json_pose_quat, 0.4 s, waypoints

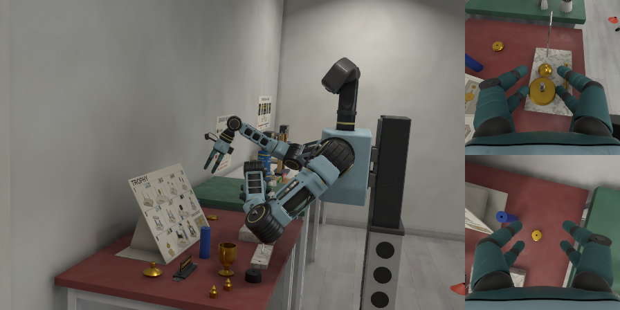R 625 -338 228, 41 12 -91, 23 -97 -2, 59, tips 19 -38 131, 19 38 131, -19 38 131, -19 -39 131. L 370 -122 165, 10 -78 -62, -99 -13 0, 43, tips 19 29 131, 19 -29 131, -19 -30 131, -19 30 131. Base. Camera 12 1662 587, 25 -96 -14, -96 -26 6
{"right": {"position": [0.625, -0.338, 0.228], "rotation": [0.035, -0.970, -0.112, -0.213], "gripper": 0.059, "thumb": [0.019, -0.038, 0.131], "index": [0.019, 0.038, 0.131], "middle": [-0.019, 0.038, 0.131], "ring": [-0.019, -0.039, 0.131]}, "left": {"position": [0.370, -0.122, 0.165], "rotation": [0.288, 0.675, -0.595, 0.328], "gripper": 0.043, "thumb": [0.019, 0.029, 0.131], "index": [0.019, -0.029, 0.131], "middle": [-0.019, -0.030, 0.131], "ring": [-0.019, 0.030, 0.131]}, "base": [0.000, 0.000, 0.000]}

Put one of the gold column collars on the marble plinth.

{"right": {"position": [0.625, -0.338, 0.227], "rotation": [0.034, -0.970, -0.112, -0.214], "gripper": 0.060, "index": [0.019, 0.039, 0.131]}, "left": {"position": [0.370, -0.121, 0.082], "rotation": [0.295, 0.670, -0.592, 0.337], "thumb": [0.019, 0.030, 0.131], "index": [0.019, -0.030, 0.131], "middle": [-0.019, -0.020, 0.129], "ring": [-0.019, 0.020, 0.130]}}
